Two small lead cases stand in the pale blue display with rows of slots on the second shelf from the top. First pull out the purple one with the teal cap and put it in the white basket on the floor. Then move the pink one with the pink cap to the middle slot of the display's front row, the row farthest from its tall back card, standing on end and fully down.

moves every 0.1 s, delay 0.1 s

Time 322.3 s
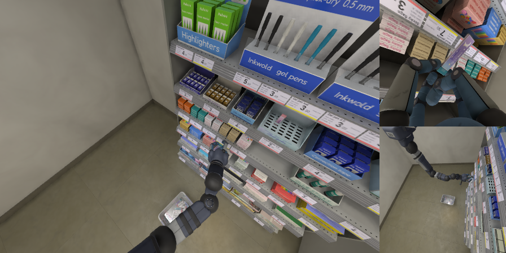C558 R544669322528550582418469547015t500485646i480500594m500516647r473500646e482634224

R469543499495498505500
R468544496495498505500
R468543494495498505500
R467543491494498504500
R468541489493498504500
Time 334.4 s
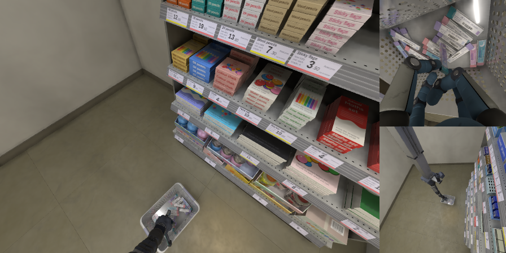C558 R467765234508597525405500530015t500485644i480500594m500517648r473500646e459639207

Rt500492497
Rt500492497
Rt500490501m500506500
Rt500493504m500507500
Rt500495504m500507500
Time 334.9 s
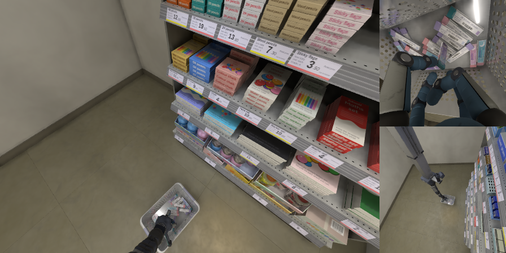C558 R467765234508597525405500530032t500474642i480500594m500522647r473500646e459639207

Rm500507500
hold
hold
hold
hold
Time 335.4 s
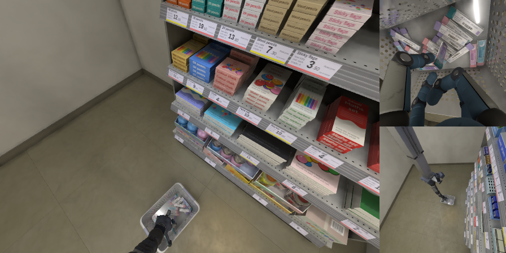C558 R467765234508597525405500530046t500469646i480500594m500531647r473500646e459639207

hold
R500499500e500499500
R500497500e500497500
R500493500e500493500
R500490500e500490500
R500487499e500486501
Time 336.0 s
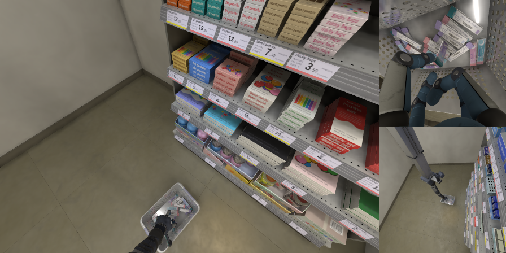C558 R467765234508597525405500530046t500469646i480500594m500531647r473500646e459639207

R500484499e500483501
R500480500e499480498
R500477501e497479491
R500474500e495478484
R500474499e495478484
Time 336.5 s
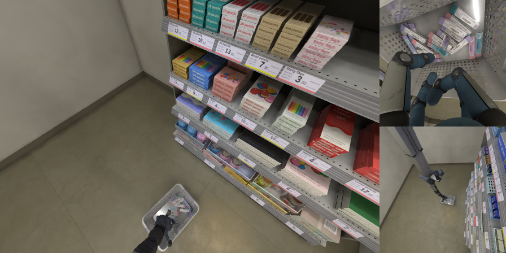C558 R467764234508597525405500530046t500469646i480500594m500531647r473500646e458640205

R500477499e498479493
R500480501e501480501
R500480501e501480503
R500478500e500479498
R500478499e499479497
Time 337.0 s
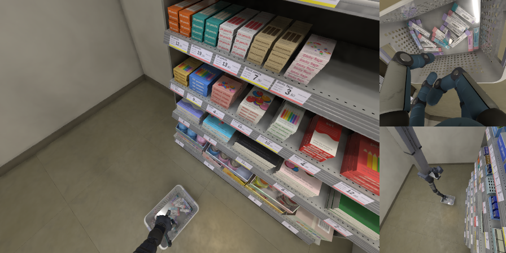C558 R467764234508597525405500530046t500469646i480500594m500531647r473500646e457640202

R500480499e500479501
R500479501e500479500
R500479501e501479502
R500479499e501479501
R500480500e501479502
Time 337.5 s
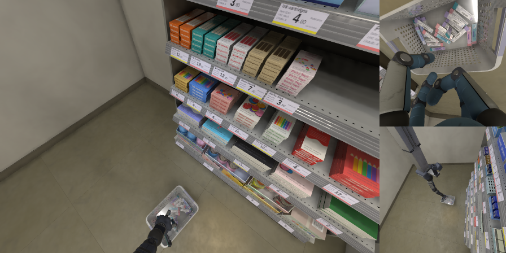C558 R467763234508597525405500530046t500469646i480500594m500531647r473500646e457639201

R500480500e501480501
R500478500e499479497
R500478500e500479498
R500480499e501479502
R500480501e501479503
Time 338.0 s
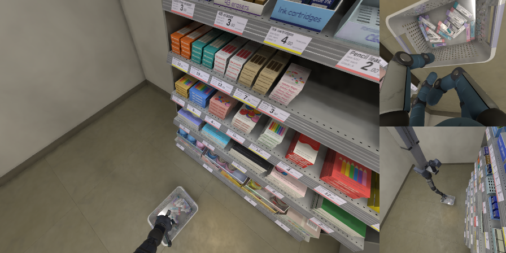C558 R467763234508597525405500530046t500469646i480500594m500531647r473500646e457639201

R500478501e500479498
R500478499e500479498
R500480499e501479502
R500480501e501479504
R500479501e500479500
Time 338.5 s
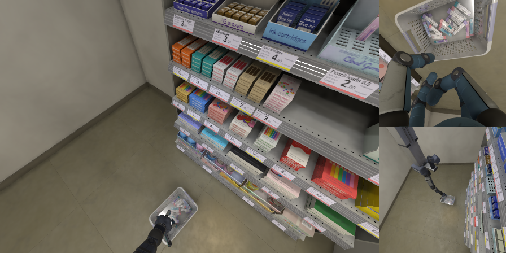C558 R467764234508597525405500530046t500469646i480500594m500531647r473500646e457639201

R500479499e500479500
R500479499e500479499
R500479501e501479501
R500479500e501479501
R500479500e500479500
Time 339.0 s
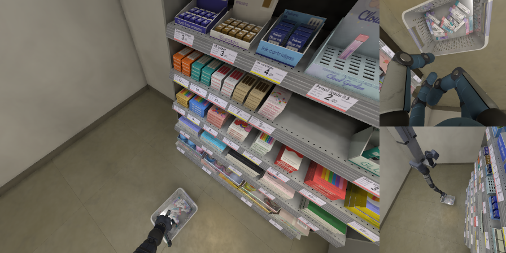C558 R467764234508597525405500530046t500469646i480500594m500531647r473500646e457640201

R500479500e500479499
R500479500e500479500
R500479500e500479499
R500480500e500480500
R500480500e500480499
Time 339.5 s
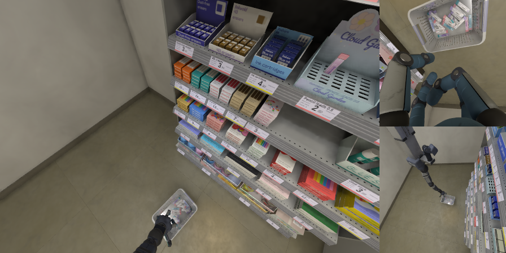C558 R467763234508597525405500530046t500469646i480500594m500531647r473500646e457639201

R500480500e500480500
R500480500e500479500
R500480500e501480501
R500479500e500479500
R500480500e501479504
